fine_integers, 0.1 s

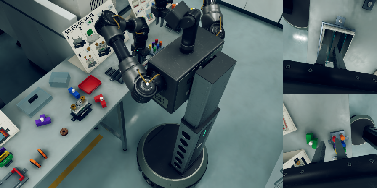R 470 -295 167, 0 1 -100, -99 -13 0, 27. L 405 -50 49, 0 0 -100, 99 13 0, 18. Base. Camera -418 762 1251, 42 -42 -80, -71 -71 0
47031,-29466,16704,-23585,20659,24,2660,40546,-4995,4852,20716,23605,4,1806,0,0,0

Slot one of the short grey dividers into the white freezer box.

47036,-29447,16711,-23585,20659,24,2659,40546,-4909,5487,20704,23599,-15,1806,0,0,-4
